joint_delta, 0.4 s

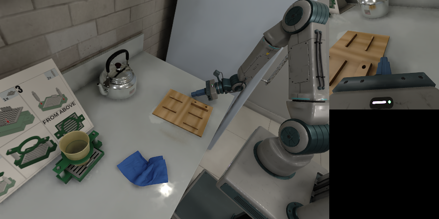R joints 38 42 5 131 105 49 7, 513 -96 25, 67 48 -58, 58 -81 1, 0. Torso joints 587. Camera 228 601 646, 37 -58 -73, -73 -67 16

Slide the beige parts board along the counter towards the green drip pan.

R523404490517406503609543
